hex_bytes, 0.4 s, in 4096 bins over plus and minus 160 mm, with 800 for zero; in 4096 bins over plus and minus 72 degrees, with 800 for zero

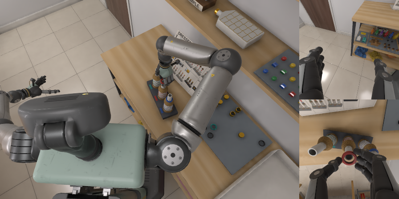R 62 903 561, 1 100 -2, 56 -2 -83, 36, tips 0 -27 145, 23 19 146, 0 27 147, -23 21 146. L -728 1063 629, 49 56 67, 78 6 -62, 126, tips 0 76 145, 23 -74 146, 0 -73 147, -23 -74 147. Base. Camera 1155, -2 90 43, 100 3 0

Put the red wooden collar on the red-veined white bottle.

8077FC996800800800D3F8007E180380080E800800811806800810800800800800800800800000800800800800800800800800800800800800800800800
